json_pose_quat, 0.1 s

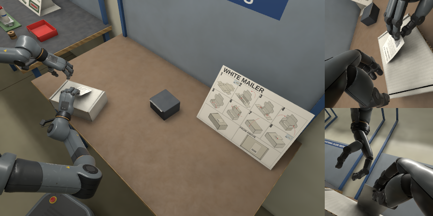R 543 8 995, 80 40 -45, 46 8 88, 0, tips 17 39 123, 24 51 124, 6 51 125, -13 51 120. L 600 124 1015, 15 22 -96, -48 87 12, 42, tips 16 -17 123, 26 -76 125, 6 -76 124, -15 -76 121. Base. Camera 113 -755 1811, 54 31 -78, 50 -87 0
{"right": {"position": [0.543, 0.008, 0.995], "rotation": [0.246, 0.496, 0.693, 0.462], "gripper": 0.000, "thumb": [0.017, 0.039, 0.123], "index": [0.024, 0.051, 0.124], "middle": [0.006, 0.051, 0.125], "ring": [-0.013, 0.051, 0.120]}, "left": {"position": [0.600, 0.124, 1.015], "rotation": [0.101, -0.239, 0.962, 0.090], "gripper": 0.042, "thumb": [0.016, -0.017, 0.123], "index": [0.026, -0.076, 0.125], "middle": [0.006, -0.076, 0.124], "ring": [-0.015, -0.076, 0.121]}, "base": [0.000, 0.000, 0.000]}

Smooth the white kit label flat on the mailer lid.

{"right": {"position": [0.537, 0.007, 0.985], "thumb": [0.018, 0.046, 0.120], "index": [0.023, 0.044, 0.121], "middle": [0.006, 0.047, 0.123]}, "left": {"thumb": [0.016, -0.018, 0.123], "index": [0.026, -0.075, 0.125], "ring": [-0.015, -0.075, 0.121]}}
